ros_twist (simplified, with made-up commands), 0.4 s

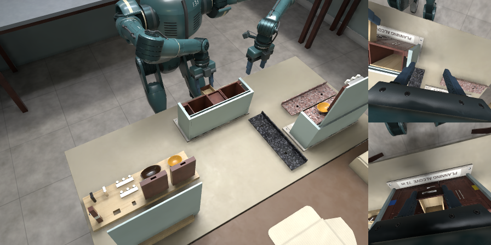R 328 6 126, 30 0 -95, -2 100 0, 60. L 399 223 211, 1 -1 -100, -4 100 -1, 71. Base. Camera 1047 -494 1039, -52 28 -81, 48 88 0

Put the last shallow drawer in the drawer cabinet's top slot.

right_twist: {linear: {x: 0.009, y: 0.001, z: 0.016}, angular: {x: 0.01, y: 0.20, z: -0.01}}
right_gripper: {position: 0.054}
left_twist: {linear: {x: 0.000, y: 0.000, z: 0.000}, angular: {x: 0.00, y: 0.00, z: 0.00}}
left_gripper: {position: 0.071}
cmd_vel: {linear: {x: 0.000, y: 0.000}, angular: {z: 0.000}}
